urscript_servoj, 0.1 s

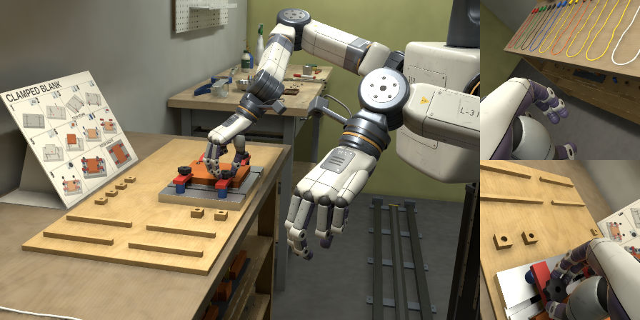R joints 116 49 -127 122 56 -48 73, 527 -164 85, 3 1 -100, 96 27 3, 25, tips 12 26 124, 23 66 126, 6 66 126, -10 43 56, -22 42 51. L joints 87 81 -78 120 58 -85 71, 505 413 166, 4 0 -100, -85 -53 -4, 32, tips 15 -23 124, 23 -70 126, 6 -70 125, -10 -40 66, -22 -39 59. Torso joints 668. Base. Camera 752 1081 494, -20 -94 -29, -98 20 3
servoj([2.0261, 0.8501, -2.2227, 2.1213, 0.9738, -0.8324, 1.2804]) # right
rq_move(189) # right
set_thumb([0.012, 0.026, 0.124]) # right
set_index([0.023, 0.066, 0.126]) # right
set_middle([0.006, 0.066, 0.126]) # right
set_ring([-0.010, 0.043, 0.056]) # right
set_little([-0.022, 0.042, 0.051]) # right
servoj([1.5221, 1.4067, -1.3569, 2.0979, 1.0082, -1.4758, 1.2414]) # left
rq_move(170) # left
set_thumb([0.015, -0.023, 0.124]) # left
set_index([0.023, -0.070, 0.126]) # left
set_middle([0.006, -0.070, 0.125]) # left
set_ring([-0.010, -0.040, 0.066]) # left
set_little([-0.022, -0.039, 0.059]) # left
set_torso([0.668])
set_base([0.000, 0.000, 0.0000])

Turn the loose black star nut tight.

servoj([1.9804, 0.8344, -2.1622, 2.1437, 0.9190, -0.9779, 1.4496]) # right
rq_move(231) # right
set_thumb([0.023, 0.063, 0.108]) # right
set_index([0.020, 0.043, 0.118]) # right
set_middle([0.005, 0.047, 0.117]) # right
set_little([-0.021, 0.042, 0.051]) # right
servoj([1.5238, 1.4061, -1.3556, 2.0993, 1.0093, -1.4789, 1.2417]) # left
rq_move(171) # left
set_little([-0.021, -0.040, 0.059]) # left
